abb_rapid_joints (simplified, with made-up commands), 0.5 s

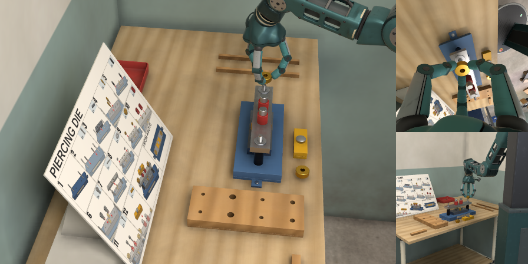R joints -12 31 69 -16 -71 -150, 577 83 937, -13 3 -99, -95 29 13, 26, tips 0 -21 151, 19 11 151, -18 11 151. Torso joints 806. Base. Camera -71 1180 1849, 46 -60 -66, -79 -62 0
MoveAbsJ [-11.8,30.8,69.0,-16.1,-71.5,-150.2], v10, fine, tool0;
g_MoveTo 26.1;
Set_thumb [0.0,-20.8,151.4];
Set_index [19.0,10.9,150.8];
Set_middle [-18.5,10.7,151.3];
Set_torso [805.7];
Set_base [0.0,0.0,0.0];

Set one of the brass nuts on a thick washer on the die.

MoveAbsJ [-12.0,31.1,65.1,-16.5,-68.5,-149.1], v40, fine, tool0;
g_MoveTo 11.3;
Set_thumb [0.0,-7.1,144.7];
Set_index [1.0,1.9,141.8];
Set_middle [0.0,1.2,141.4];
Set_base [0.1,0.0,0.0];
